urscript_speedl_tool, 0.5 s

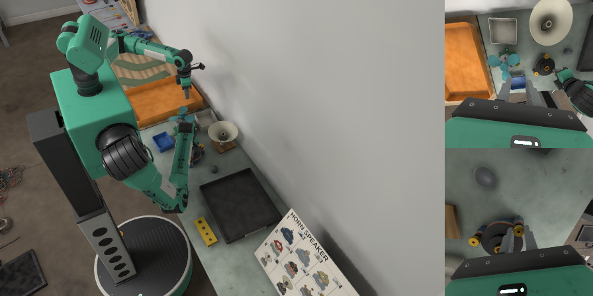R -169 1308 1101, 0 100 0, -61 0 -79, 22. L -181 1062 1316, 0 100 1, 22 1 -98, 31. Base. Camera 2183, 0 75 67, 100 0 0

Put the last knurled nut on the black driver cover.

speedl(in_tool([0.002, -0.003, 0.000, -0.02, -0.02, 2.08]), a=5) # right
rq_move(255) # right
speedl(in_tool([0.000, 0.000, 0.000, 0.00, 0.00, 0.00]), a=5) # left
rq_move(182) # left
set_base([0.000, 0.000, 0.000])
